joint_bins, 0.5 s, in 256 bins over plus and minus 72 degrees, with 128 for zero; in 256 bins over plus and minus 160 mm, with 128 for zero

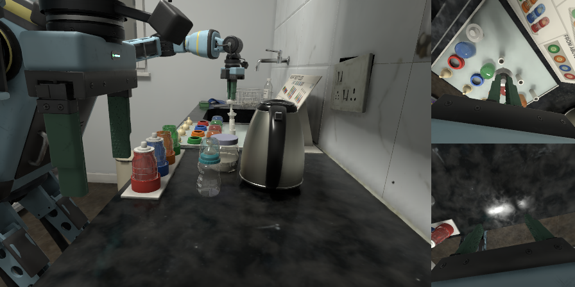R joints 113 81 -71 115 97 -105 35, 402 -431 179, 0 1 -100, -1 -100 -1, 89. L joints 144 60 -119 83 -76 87 -126, 536 458 165, 2 0 -100, 58 -81 1, 11. Torso joints 416. Base. Camera 534 -680 276, -5 96 -27, 100 6 3

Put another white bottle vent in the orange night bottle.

128 128 128 128 128 128 128 206 139 125 130 163 133 129 165 1 127 128 128 128
